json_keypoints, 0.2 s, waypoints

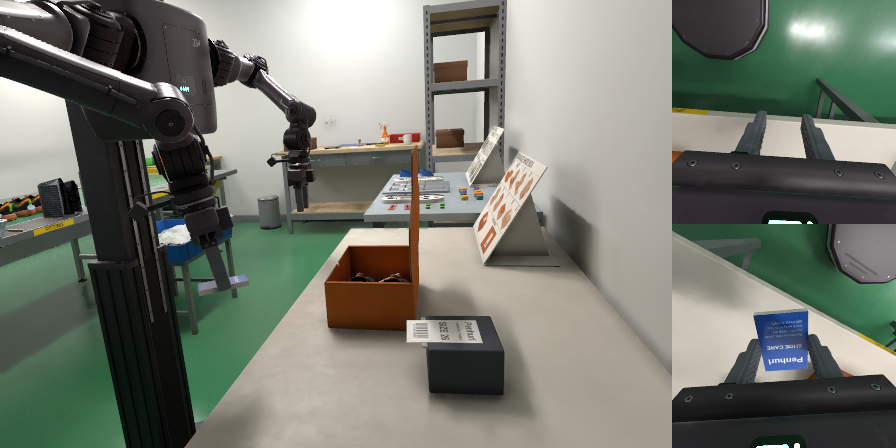R 313 -303 975, 21 0 -98, -53 84 -11, 54. L 243 370 957, 0 0 -100, 0 100 0, 40. Base. Camera 676 -937 1224, -24 94 -23, 97 23 -7
{"right": {"points": [288.3, -303.8, 1092.1, 333.1, -334.5, 978.9, 293.9, -272.4, 970.7]}, "left": {"points": [243.3, 369.7, 1077.0, 242.7, 399.8, 957.0, 242.7, 339.7, 957.0]}, "base": [0.0, 0.0, 0.000]}

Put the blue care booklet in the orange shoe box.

{"right": {"points": [338.8, -281.8, 1087.1, 375.1, -311.3, 972.0, 348.2, -253.3, 966.6]}, "left": {"points": [243.6, 369.7, 1076.8, 243.1, 399.8, 956.8, 243.0, 339.7, 956.8]}, "base": [-0.2, -0.1, 0.000]}
